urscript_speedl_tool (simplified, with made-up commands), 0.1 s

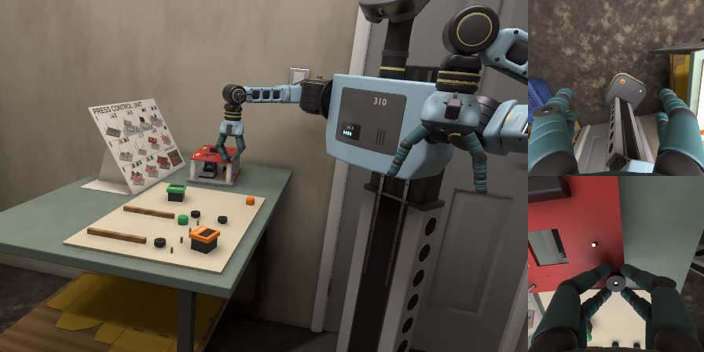R -93 326 1321, 0 100 0, 99 0 -17, 12, tips 19 -14 131, 19 14 131, -19 14 131, -19 -14 131. L 298 146 598, 0 100 0, -90 0 43, 112, tips 19 66 131, 19 -66 131, -19 -66 131, -19 66 131. Base. Camera 1237, 3 28 96, 100 -9 0

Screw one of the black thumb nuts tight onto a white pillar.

right: speedl(in_tool([-0.005, -0.002, 0.002, -0.02, 0.00, -2.22]), a=5)
right: rq_move(228)
right: set_thumb([0.000, 0.000, 0.000])
right: set_index([0.000, 0.000, 0.000])
right: set_middle([0.000, 0.000, 0.000])
right: set_ring([0.000, 0.000, 0.000])
left: speedl(in_tool([0.000, 0.000, 0.000, 0.00, 0.00, 0.00]), a=5)
left: rq_move(0)
left: set_thumb([0.000, 0.000, 0.000])
left: set_index([0.000, 0.000, 0.000])
left: set_middle([0.000, 0.000, 0.000])
left: set_ring([0.000, 0.000, 0.000])
set_base([0.000, 0.000, 0.00])
